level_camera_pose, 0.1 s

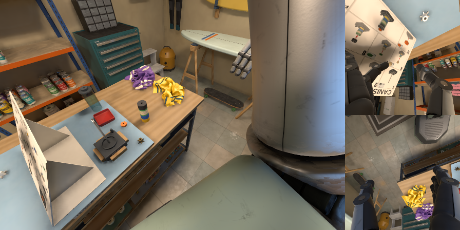R 288 216 426, 0 100 0, -87 0 -50, 126, tips 0 -75 145, 23 74 147, 0 74 147, -23 74 147. L -642 353 184, -2 84 55, -100 1 -5, 62, tips 0 41 145, 23 -101 130, 0 -39 147, -23 -102 129. Base. Camera 579, 0 75 66, 100 0 0
R572554356500600500413500450126t500500500i500500500m500500500r500500500 L339588296498584555400501495062t500500500i500500500m500500500r500500500 B500500500

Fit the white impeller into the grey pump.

L332599292498584555400500496062i500498499
